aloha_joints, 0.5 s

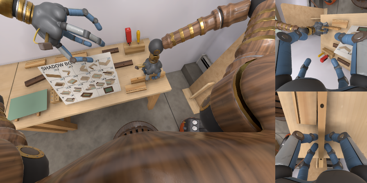R joints 52 99 -120 128 78 -60 122, 505 -230 58, 0 0 -100, 72 -70 0, 31, tips 0 -26 178, 25 3 178, 2 25 178, -24 -2 177. L joints 50 68 -52 131 107 -89 34, 496 67 436, 0 -71 -71, -70 50 -50, 115, tips 0 67 178, 67 0 178, 0 -67 179, -67 0 178. Torso joints 324. Base. Camera 95 -16 746, 41 -11 -91, -26 -97 0
[0.877, 1.179, -0.905, 2.287, 1.862, -1.553, 0.594, 0.59, 0.000, 0.067, 0.178, 0.067, 0.000, 0.178, 0.000, -0.067, 0.179, -0.067, 0.000, 0.178, 0.901, 1.736, -2.102, 2.242, 1.355, -1.054, 2.124, 0.16, 0.000, -0.026, 0.178, 0.025, 0.003, 0.178, 0.002, 0.025, 0.178, -0.024, -0.002, 0.177, 0.324, 0.000, 0.000, 0.000]

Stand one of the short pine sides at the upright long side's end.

[0.877, 1.179, -0.905, 2.288, 1.862, -1.553, 0.594, 0.59, 0.000, 0.067, 0.179, 0.068, 0.000, 0.178, 0.000, -0.067, 0.179, -0.067, 0.000, 0.178, 0.905, 1.744, -2.092, 2.247, 1.366, -1.058, 2.122, 0.24, 0.000, -0.033, 0.179, 0.033, 0.000, 0.178, 0.000, 0.033, 0.178, -0.033, -0.001, 0.178, 0.324, 0.000, 0.000, 0.000]
